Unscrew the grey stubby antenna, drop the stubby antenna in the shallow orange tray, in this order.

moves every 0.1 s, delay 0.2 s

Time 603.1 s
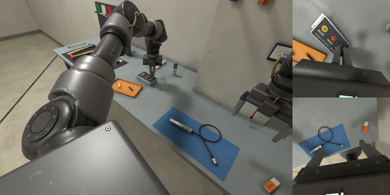C543 R584590313500600500559500420110e581501249 L510623433501600500599499487008e482532375

hold
hold
hold
L500499499500500500500
hold
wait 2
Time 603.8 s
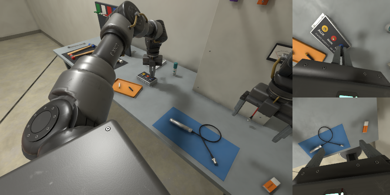C543 R584590313500600500559500420110e581501249 L510623433500600500599500489008e483532375

L500499499500501500512
hold
L499499498499502500500
hold
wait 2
L501501500
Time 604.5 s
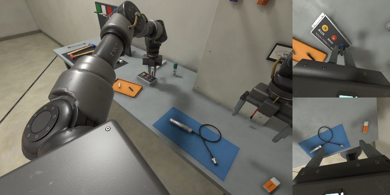C543 R584590313500600500559500420110e581501249 L509622432500600500599500487020e483532375

L501500500500515500500e503494498
L501500500500537500500
L500499500500554500500
L500500499500558500500
L500499500501558500500
L500500500501559500500
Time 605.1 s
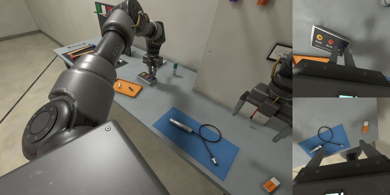C543 R584590313500600500559500420110e581501249 L510623433500600499578500437020e484530374

L499500500500560500500
L500499499500559500500
L500499500500559500500
L500500500500559500500
L500500500500559500500
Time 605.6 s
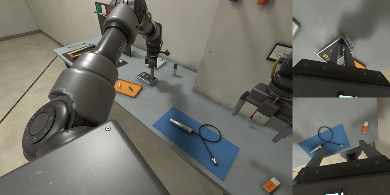C543 R584590313500600500559500420110e581501249 L510623432500600500485500401020e487526372

L500500499500559500500
L500500499500559500500e502499499
L500500499500558500500
L500499500500559500500e497500501
L500499500500559500500
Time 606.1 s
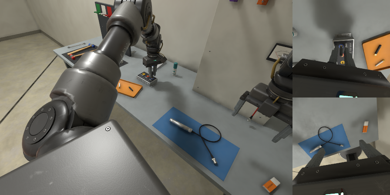C543 R584590313500600500559500420110e581501249 L510623432500600500407500463020e491524371

L500499500500560499500e498500501
R500500500 L500500500500560500500e501500499
L500500500500559500500e499500500
L500500500500559500500
L500500500500559500500e499500500
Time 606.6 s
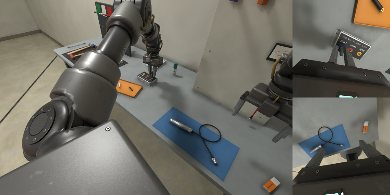C543 R584590313500600500559500420110e581501249 L510623433500600500422500562020e490524371

L500500499500559500500
L500499499500560500500e498499500
L499499500500559500500
L500499500500560500500e498500501
L500500500500559500500
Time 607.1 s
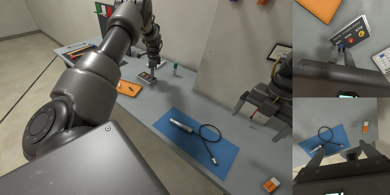C543 R584590313500600500559500420110e581501249 L510623433500600500503500600020e491524371

L501500499500545500500e499500500
L500500499500523500500
hold
L499499500500500500480
hold
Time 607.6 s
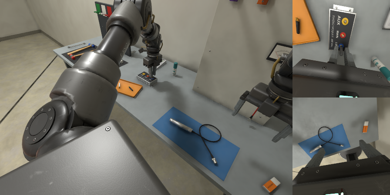C543 R584590313500600500559500420110e581501249 L510622432500600500576500565020e490524371

L500500500
hold
hold
L500500500500486500500
L500500500500463500500
L500500500500446500500
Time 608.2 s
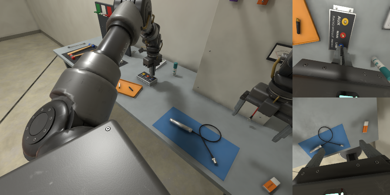C543 R584590314500600500559500420110e581501249 L510622433500600500576500565007e490524371

L500500500500441500500
L500500500500441500500
L500500500500441500500
L500500500500441500500
L500500500500441500500
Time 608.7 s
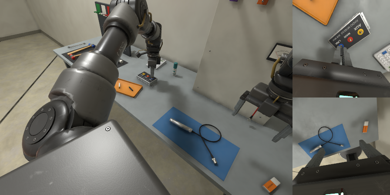C543 R584590313500600500559500420110e581501249 L510622433500600500501500600007e487525372

L500500500500440500500
L500500500500441500500
L500500500500441500500
L500500500500441500500
L500500500500440500500e498506502
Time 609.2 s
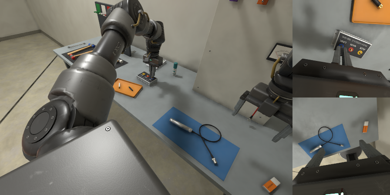C543 R584590313500600500559500420110e581501249 L510622433500600500414500551007e484529374

L500500500500441500500e500503501
L500500500500441500500e500500500
L500500500500441500500e501500500
L500500500500440500500e501499500
L500500500500440500500e501499500
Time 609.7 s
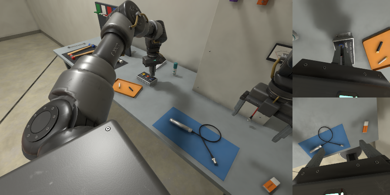C543 R584590314500600500559500420110e581501249 L510622433500600500412500452007e483532375

L500500500500440500500e500500500
L500500500500441500500e501500500
L500500500500440500500e500500500
L500500500500440500500e500500500
L500500500500440500500e500501500
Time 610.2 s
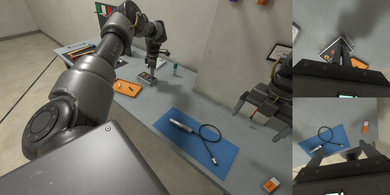C543 R584590314500600500559500420110e581501249 L510623433500600500498500400007e483532375

L500501500500440500500e500500500
L500501500500440500500e500500500
L500501500500440500500e500500500
L500501500500455500500
L500501500500478500500
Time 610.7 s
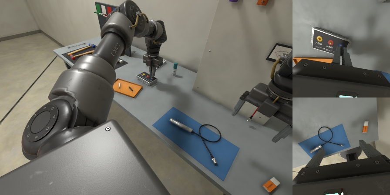C543 R584590314500600500559500420110e581501249 L510623433500600500586500448007e483532375

hold
hold
L500501500500500500512
hold
hold
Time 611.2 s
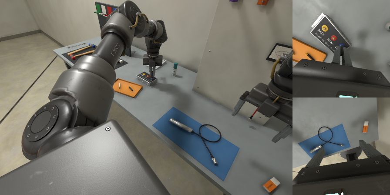C543 R584590314500600500559500420110e581501249 L510623433500600500599500487007e483532375

L500499500
hold
hold
L500500499500501500500
L500500500500515500500
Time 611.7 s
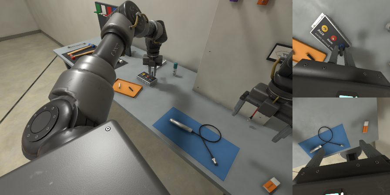C543 R584590313500600500559500420110e581501249 L510623433500600500599500487019e483532375

L500500500500537500500
L500500500500553500500
L500500499500559500500
L500499499500560500500
L500499500500560500500
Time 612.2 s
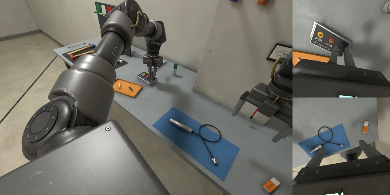C543 R584590313500600500559500420110e581501249 L510623433500600500585500447019e484530374

L500500500500559500500
L500500500500560500500
L501499500500559500500
L500499500500559500500
L500500499500559500500
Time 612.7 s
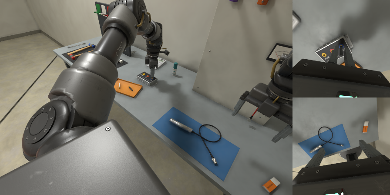C543 R584590313500600500559500420110e581501249 L510623433500600500495500400019e487526373

L500500499500559499500
L500500500500559499500e503498498
L500499500500560500500e501499499
L500500500500559500500e500500499
L500500500500560500500e500500499
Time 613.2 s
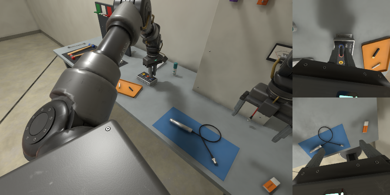C543 R584590313500600500559500420110e581501249 L510623433500600500411500454019e490524371

L499500500500559500500e499500500
L500500499500559500500
L500500499500559500500e499499500
L500500500500560500500
L500499500500559499500e497500501
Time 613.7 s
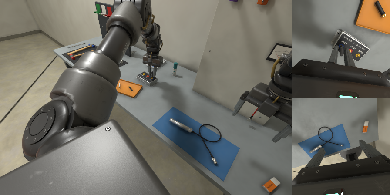C543 R584590313500600500559500420110e581501249 L510623433500600500415500553019e491524371

L500500500500560500500
L500499499500559500500e498500501
L500499500500559500500
L500499500500560500500e498500501
L500500500500559500500
